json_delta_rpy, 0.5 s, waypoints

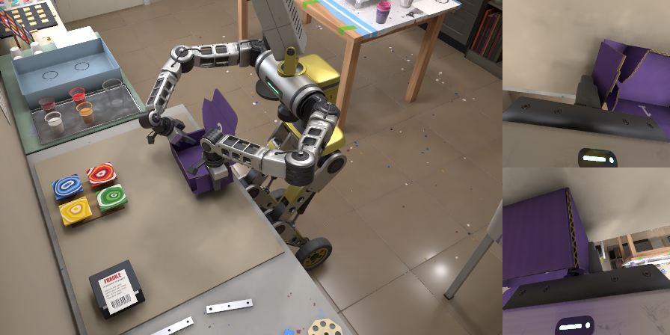R 402 -117 44, -67 3 -74, -4 -100 -1, 9. L 427 174 81, 0 0 -100, -4 -100 0, 0. Base. Camera 783 1088 1196, -33 -61 -72, -88 47 0

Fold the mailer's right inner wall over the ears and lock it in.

{"right": {"position": {"x": -0.1, "y": -0.2, "z": -0.3}, "rotation": {"roll": -0.5, "pitch": -0.2, "yaw": 0.1}, "grip": 0.00}, "left": {"position": {"x": -2.2, "y": -63.4, "z": 28.5}, "grip": 0.36}, "base": {"forward": -1.0, "left": 0.0, "turn_left": 0.0}}
